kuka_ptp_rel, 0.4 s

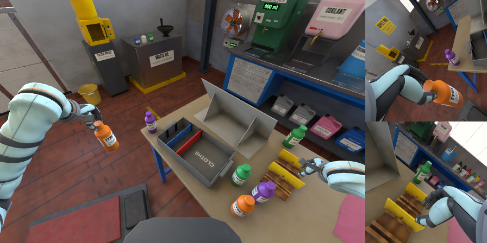R joints -22 87 -8 126 46 -70 125, 322 -471 975, 13 11 -99, 64 -77 0, 26, tips 13 20 105, 18 58 105, 3 58 105. L joints 25 51 -1 129 91 -130 87, 420 309 1132, 0 0 -100, -100 -9 0, 21, tips 15 -23 105, 18 -58 105, 4 -54 105. Torso joints 370. Base. Head 0 45. Camera 85 -1 1503, 69 0 -72, 0 -100 0

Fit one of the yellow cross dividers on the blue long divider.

R: PTP_REL {A1 0.63, A2 -0.78, A3 -0.86, A4 -0.55, A5 -0.41, A6 0.17, A7 -0.52}
R: GRIP(26.0)
L: GRIP(6.2)
L: SET_thumb({thumb_x -1.3, thumb_y -0.9, thumb_z 0.0})
